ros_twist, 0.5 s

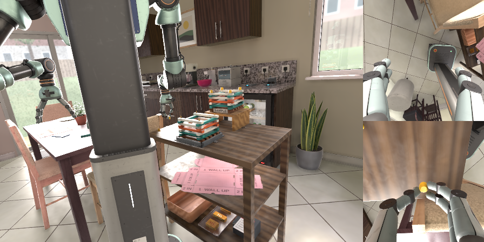R 464 -268 94, 0 0 -100, -49 87 0, 10, tips 0 -14 145, 12 15 146, -12 12 146. L 259 300 220, 0 0 -100, 0 -100 0, 126, tips 0 75 145, 12 -74 147, -12 -74 147. Base. Camera -769 -44 385, 94 -24 -26, -27 -96 -9

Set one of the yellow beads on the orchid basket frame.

right_twist: {linear: {x: -0.220, y: -0.023, z: 0.094}, angular: {x: 0.00, y: 0.00, z: 0.00}}
right_gripper: {position: 0.000}
right_thumb: {thumb_x: 0.000, thumb_y: 0.000, thumb_z: 0.000}
right_index: {index_x: 0.000, index_y: 0.000, index_z: 0.000}
right_middle: {middle_x: 0.000, middle_y: 0.000, middle_z: 0.000}
left_twist: {linear: {x: 0.000, y: 0.000, z: 0.000}, angular: {x: 0.00, y: 0.00, z: 0.00}}
left_gripper: {position: 0.126}
left_thumb: {thumb_x: 0.000, thumb_y: 0.000, thumb_z: 0.000}
left_index: {index_x: 0.000, index_y: 0.000, index_z: 0.000}
left_middle: {middle_x: 0.000, middle_y: 0.000, middle_z: 0.000}
cmd_vel: {linear: {x: 0.000, y: 0.000}, angular: {z: 0.000}}
